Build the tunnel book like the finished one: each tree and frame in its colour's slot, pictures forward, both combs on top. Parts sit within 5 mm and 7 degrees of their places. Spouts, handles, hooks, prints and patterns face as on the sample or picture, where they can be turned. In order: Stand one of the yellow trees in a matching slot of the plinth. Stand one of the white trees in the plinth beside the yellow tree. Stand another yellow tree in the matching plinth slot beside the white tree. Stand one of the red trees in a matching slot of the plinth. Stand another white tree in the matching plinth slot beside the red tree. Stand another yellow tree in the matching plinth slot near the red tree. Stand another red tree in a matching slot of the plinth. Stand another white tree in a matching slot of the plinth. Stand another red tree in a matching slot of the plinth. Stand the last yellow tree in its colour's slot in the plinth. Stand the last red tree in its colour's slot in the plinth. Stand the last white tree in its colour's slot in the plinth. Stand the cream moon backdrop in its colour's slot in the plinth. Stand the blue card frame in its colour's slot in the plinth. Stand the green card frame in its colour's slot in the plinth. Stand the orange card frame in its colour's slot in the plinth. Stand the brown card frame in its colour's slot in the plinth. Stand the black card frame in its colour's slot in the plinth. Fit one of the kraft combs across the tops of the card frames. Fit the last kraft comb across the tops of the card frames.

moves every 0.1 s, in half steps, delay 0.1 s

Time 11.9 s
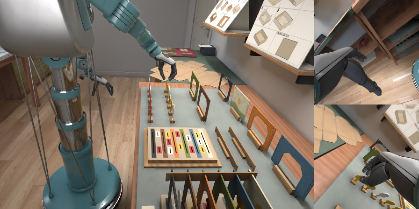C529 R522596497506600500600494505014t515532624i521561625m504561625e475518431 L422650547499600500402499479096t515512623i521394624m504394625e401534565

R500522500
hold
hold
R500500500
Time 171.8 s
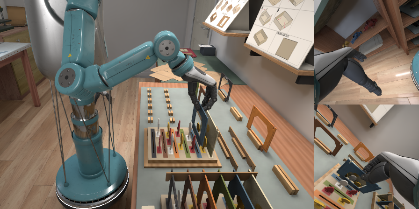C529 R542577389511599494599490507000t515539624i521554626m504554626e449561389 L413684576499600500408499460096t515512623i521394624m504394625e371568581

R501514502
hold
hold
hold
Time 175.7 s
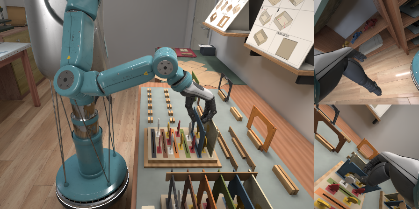C529 R542586388510599499599490508014t515532624i521562626m504562626e446563392 L413684576499600500408499460096t515512623i521394624m504394625e371568581

R506466543
R512464575501500502500
R516474599501502502500
R517486610501502502500
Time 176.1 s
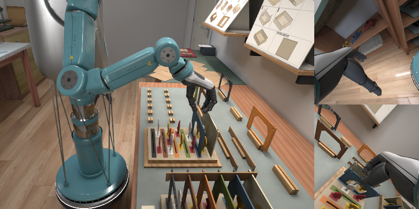C529 R543580397510599499599490508014t515532625i521562626m504562626e449563392 L413684576499600500408499460096t515512623i521394624m504394625e371568581

R517496613
R517498613501500502500
R518500615
R518500615501500502500
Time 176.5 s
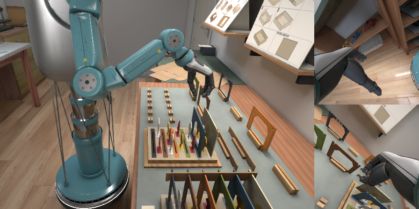C529 R547578421509600499599491506014t515532624i521562626m504562626e459566398 L413684576499600500408499460096t515512623i521394624m504394625e371568581

R517500613
R517500613501500502500
R517500613
R518500615
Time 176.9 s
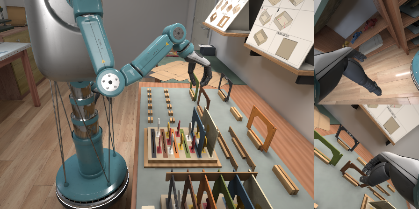C529 R550578445508600499600492506014t515532624i521562626m504562626e471569409 L413684576499600500408499460096t515512623i521394624m504394625e371568581

R518500615501500502500
R517502613
R515506607
R514508596503500500500
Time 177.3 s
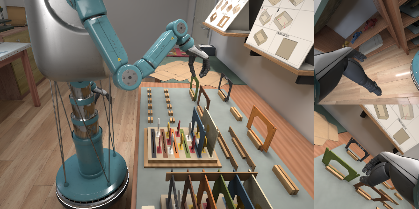C529 R554578470506600499600494506014t515532624i521562626m504562626e481570427 L413684576499600500408499460096t515512623i521394624m504394625e371568581

R512512568
R505514538
R502510516500500500500
hold
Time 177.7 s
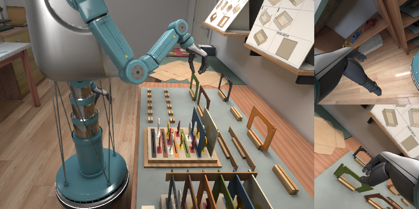C529 R556581485506600500600494505014t515532624i521562626m504562626e484569438 L413684576499600500408499460096t515512623i521394624m504394625e371568581

hold
hold
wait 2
R500500497
hold
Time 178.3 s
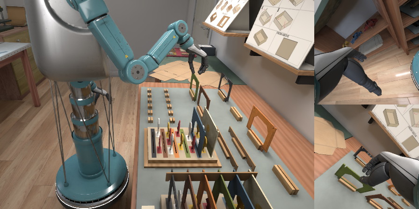C529 R556581485506600500600494505014t515532625i521562626m504562626e484569438 L413684576499600500408499460096t515512623i521394624m504394625e371568581

hold
hold
R498514501
R500526503
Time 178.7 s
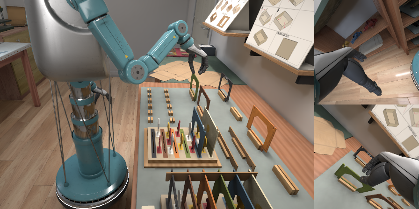C529 R556581485506600500600494505014t515532625i521562626m504562626e484569438 L413684576499600500408499460096t515512623i521394624m504394625e371568581

R500532503
R500530500
R500518500
R500506500
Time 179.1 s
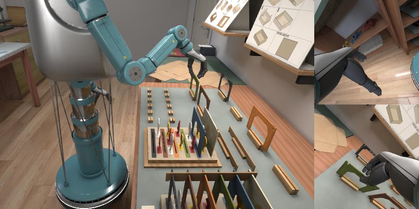C529 R556587485506600500600494506014t515532624i521562626m504562626e481571437 L413684576499600500408499460096t515512623i521394624m504394625e371568581

hold
Rt500504500i500496500m500497500
Rt500506500i500494500m500494500
Rt500506500i500494500
Rt500505500i500493500m500494500
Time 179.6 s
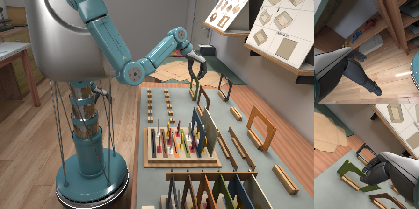C529 R556588485506600500600494506009t515535625i521559626m504559626e481571437 L413684576499600500408499460096t515512623i521394624m504394625e371568581

Rt500505500i500493500m500494500
Rt500505500m500495500
Rt500504499i500497499m500499499
Ri500498498
